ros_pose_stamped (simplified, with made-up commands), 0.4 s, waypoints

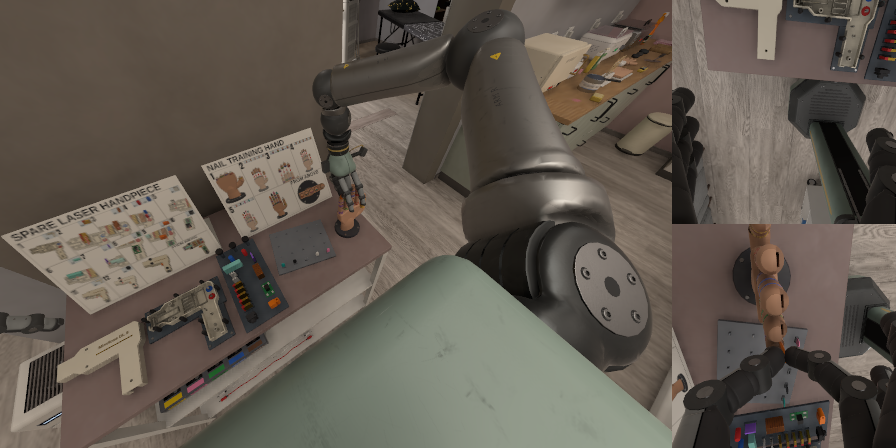R 528 -355 225, -16 0 -99, -99 -2 16, 0, tips 0 -8 144, 23 78 145, 0 7 146, -23 78 145. L 427 339 390, 0 0 -100, 0 -100 0, 126, tips 0 76 145, 23 -74 147, 0 -74 147, -23 -74 147. Base. Head -35 53. Camera 116 -42 746, 49 -34 -80, -57 -82 0
right_pose: {position: {x: 0.5281, y: -0.3547, z: 0.2246}, orientation: {x: 0.710, y: -0.699, z: -0.057, w: 0.054}}
right_gripper: {position: 0.0000}
right_thumb: {thumb_x: 0.0000, thumb_y: -0.0080, thumb_z: 0.1442}
right_index: {index_x: 0.0230, index_y: 0.0784, index_z: 0.1448}
right_middle: {middle_x: 0.0000, middle_y: 0.0075, middle_z: 0.1457}
right_ring: {ring_x: -0.0230, ring_y: 0.0781, ring_z: 0.1450}
left_pose: {position: {x: 0.4267, y: 0.3386, z: 0.3905}, orientation: {x: 1.000, y: 0.000, z: -0.001, w: 0.000}}
left_gripper: {position: 0.1261}
left_thumb: {thumb_x: 0.0000, thumb_y: 0.0758, thumb_z: 0.1449}
left_index: {index_x: 0.0230, index_y: -0.0741, index_z: 0.1465}
left_middle: {middle_x: 0.0000, middle_y: -0.0741, middle_z: 0.1465}
left_ring: {ring_x: -0.0230, ring_y: -0.0741, ring_z: 0.1465}
base: {forward: 0.0000, left: 0.0000, turn_left: 0.000}
head: {pan: -0.609, tilt: 0.926}

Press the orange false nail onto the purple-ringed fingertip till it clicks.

right_pose: {position: {x: 0.5282, y: -0.3547, z: 0.2247}, orientation: {x: 0.710, y: -0.699, z: -0.057, w: 0.054}}
right_gripper: {position: 0.0037}
right_thumb: {thumb_x: 0.0000, thumb_y: -0.0121, thumb_z: 0.1444}
right_index: {index_x: 0.0230, index_y: 0.0783, index_z: 0.1449}
right_middle: {middle_x: 0.0000, middle_y: 0.0112, middle_z: 0.1461}
right_ring: {ring_x: -0.0230, ring_y: 0.0787, ring_z: 0.1449}
base: {forward: 0.0000, left: -0.0002, turn_left: 0.000}
